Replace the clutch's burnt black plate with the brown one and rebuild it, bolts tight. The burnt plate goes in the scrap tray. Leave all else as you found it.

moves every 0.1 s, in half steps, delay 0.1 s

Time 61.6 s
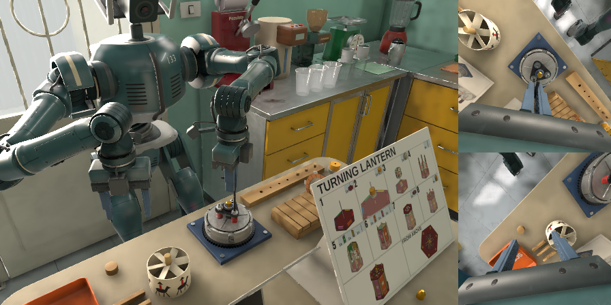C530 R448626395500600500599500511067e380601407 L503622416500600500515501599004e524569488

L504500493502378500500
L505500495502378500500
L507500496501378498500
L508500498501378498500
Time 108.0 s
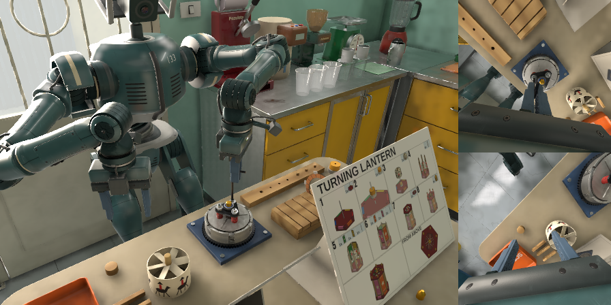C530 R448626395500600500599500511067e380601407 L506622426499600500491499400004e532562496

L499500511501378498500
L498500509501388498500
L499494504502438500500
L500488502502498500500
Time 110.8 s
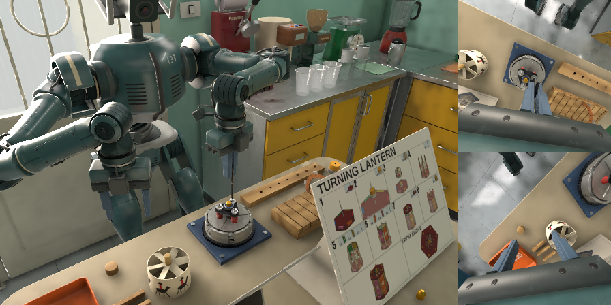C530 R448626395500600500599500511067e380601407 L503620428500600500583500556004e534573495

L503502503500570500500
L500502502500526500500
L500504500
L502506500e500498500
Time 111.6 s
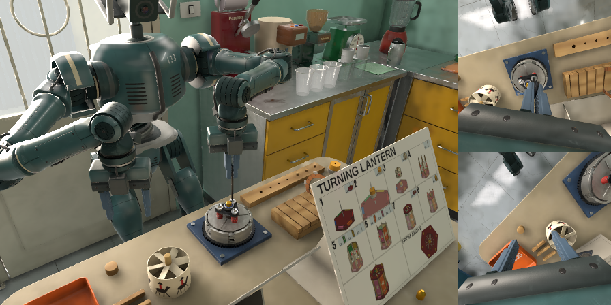C530 R448626395500600500599500511067e380601407 L504621428500600500599500517004e535574496

hold
L496500499500454500500
L493500498500408500500
L493500496500388500500
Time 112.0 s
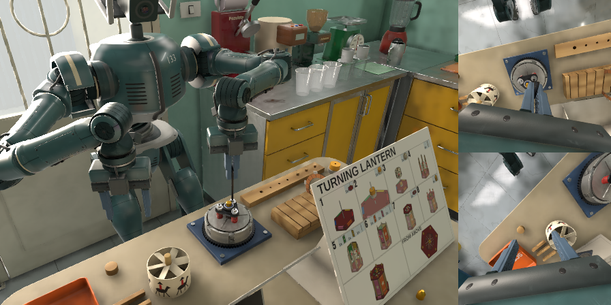C530 R448626395500600500599500511067e380601407 L503622428500600500592500538004e534573495

L495500495500388500500
L496500493500386500500
L498500492500386500500
L500500492501386498500
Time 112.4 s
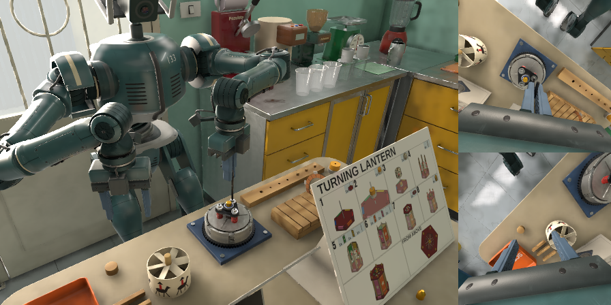C530 R448626395500600500599500511067e380601407 L502621427500600500535500594004e533572494

L502500493501386498500
L502500493500386498500e493486498
L505500495500388498500
L507500494500388498500
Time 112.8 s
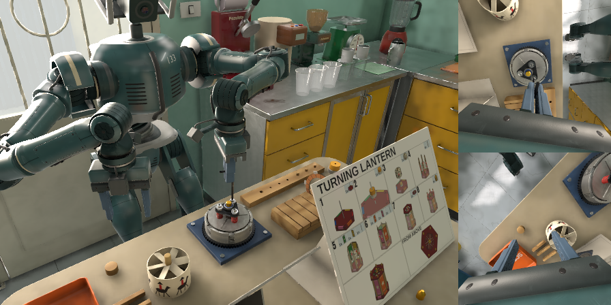C530 R448626395500600500599500511067e380601407 L502621425500600500454500589004e531570493

L507500496502386500500
L508500498502386500500
L508500498500386498500
L508500500500386498500
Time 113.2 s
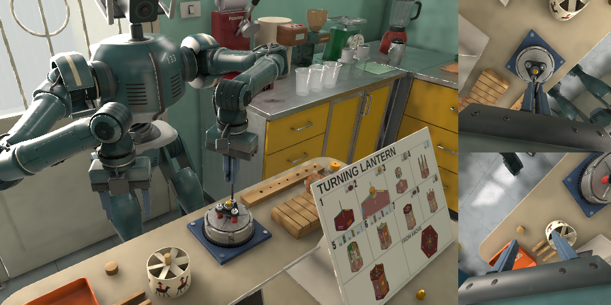C530 R448626395500600500599500511067e380601407 L504621424500600500403500526004e531569493

L509500502500386500500
L509500504500388500500
L507500504501388498500
L506500507501386498500e499482504
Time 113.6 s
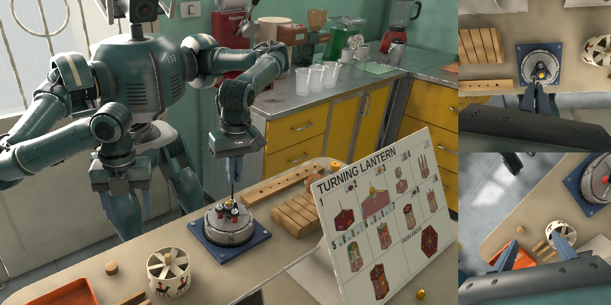C530 R448626395500600500599500511067e380601407 L506621424499600499416499446004e532567494

L506500507501386498500e500480506
L504500509502388500500e499482504
L504500509502386500500
L502500510501386498500
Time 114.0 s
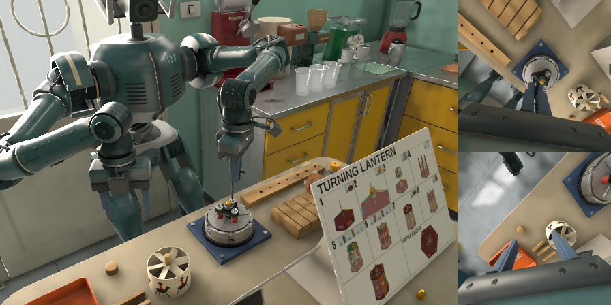C530 R448626395500600500599500511067e380601407 L506621426499600500483499401004e532563496

L500500510501386498500
L498500509501386498500
L496500507502396500500
L497492505
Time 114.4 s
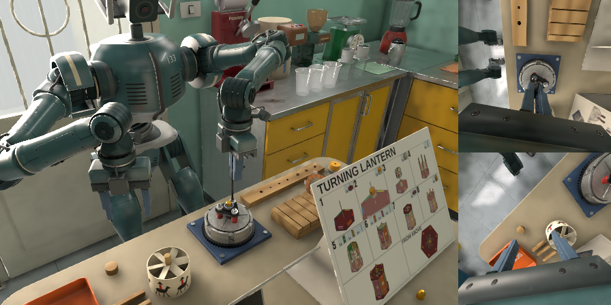C530 R448626395500600500599500511067e380601407 L506621427500600500561500421004e532560497

L500484502500492500500
L500486500500510500500
L500494498
hold
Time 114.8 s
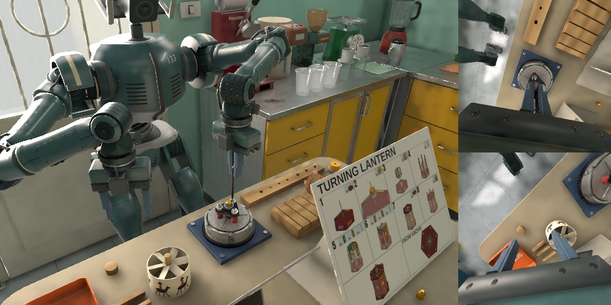C530 R448626395500600500599500511067e380601407 L506619428500600500570500428004e531559497

hold
L500476502
L506456509
L523456533
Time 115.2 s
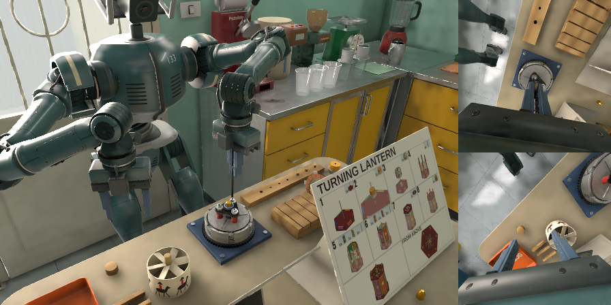C530 R448626395500600500599500511067e380601407 L506616428500600500569500428004e531557498

R505500503 L540472562
R528502514e517488496 L552482578
R554504526e533472492 L556486583
R577506536e553462491 L556488583
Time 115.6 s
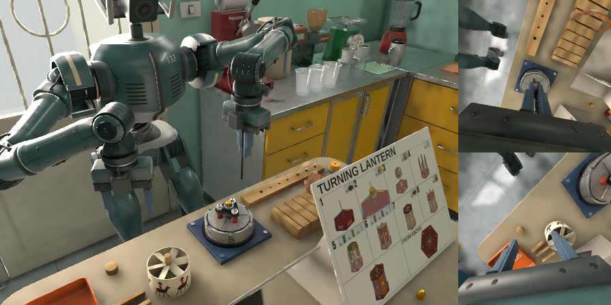C530 R451626397500600501599500511067e384599406 L515610441500600499569499428004e542554513

R592508545500498500500e568456493 L556488583
R599508547e580454498 L554488583
R599508547e586458505 L554488585
R599508547 L556488583
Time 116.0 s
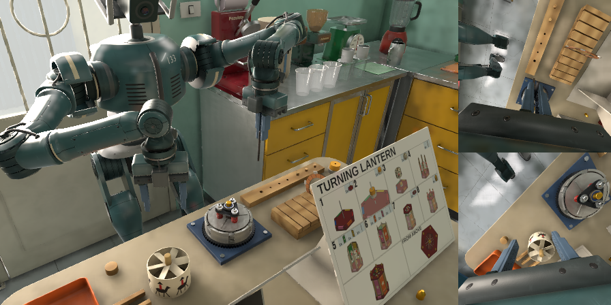C530 R471628406500600500599500512067e400589406 L526608459500600499569499428004e550554532

R599510547 L556490583
R599510547500498498500 L556488583
R594510545 L554488583
R568518534 L553488581
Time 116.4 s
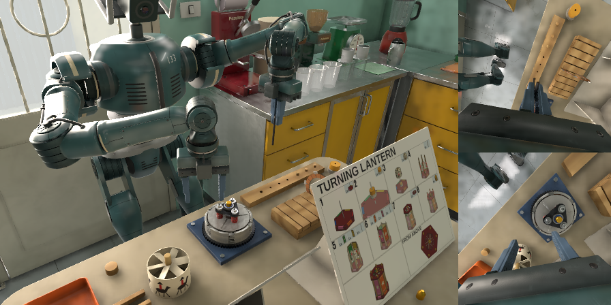C530 R492630416500600500599500513067e420588412 L538605477500600499569499428004e554558552

R540528519 L552488578
R516522506 L543490565
L531492548
L517496527
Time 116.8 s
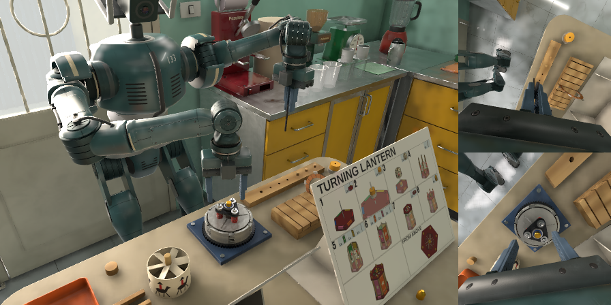C530 R499634420500600500599500513067e425590414 L548603492500600499569500428004e554564566

hold
hold
hold
hold
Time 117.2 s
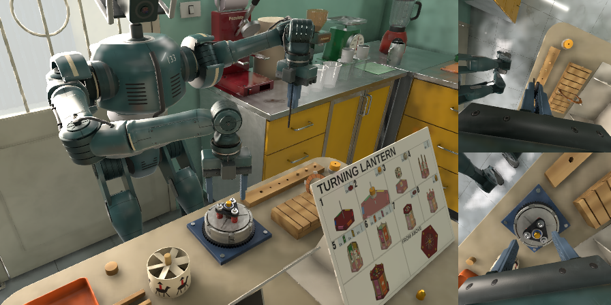C530 R499634420501600500599499513067e425590414 L549603494500600500569500428004e554564567

R499522502
R499542502
R500548502
R502538500
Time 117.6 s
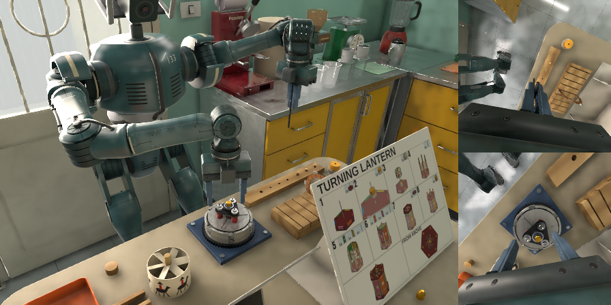C530 R499640420500600500599500513067e425593414 L549603494500600500569500428004e554564566

R500522502
hold
R500500500
R500500498500500500477
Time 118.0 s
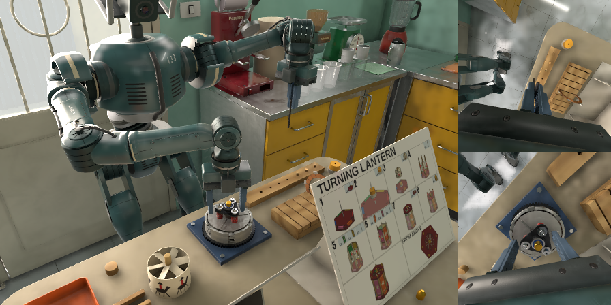C530 R499643420501600500599499513067e424594414 L549603494500600500569500428004e554564566

hold
hold
hold
hold
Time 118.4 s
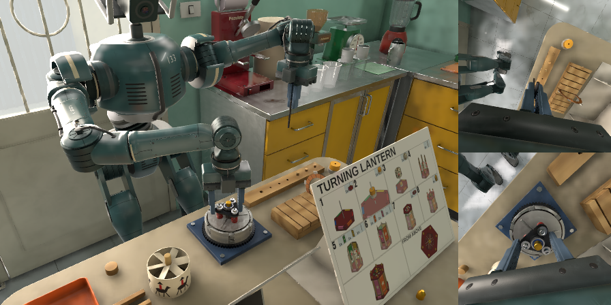C530 R499644420500600500599499513057e424594414 L549603494500600500569500428004e554564566

hold
R500498500
R500492500
R500488500
R500488502
R500492502
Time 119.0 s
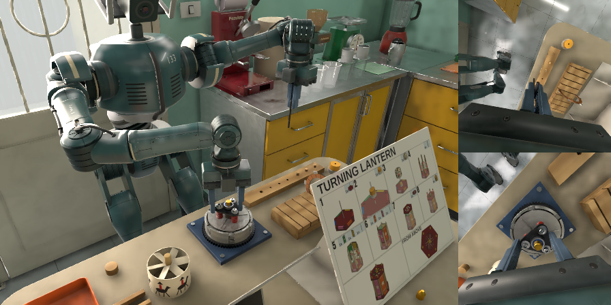C530 R499642420500600500599500513057e424594414 L549603494500600500569500428004e554564566

hold
R500498500
hold
hold
R500478500
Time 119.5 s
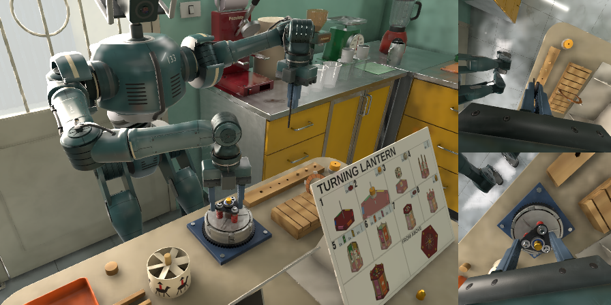C530 R499641420500600500599500513057e425593414 L549603494500600500569500428004e554564566

R498458499
R486450495
R472458486
R448474474
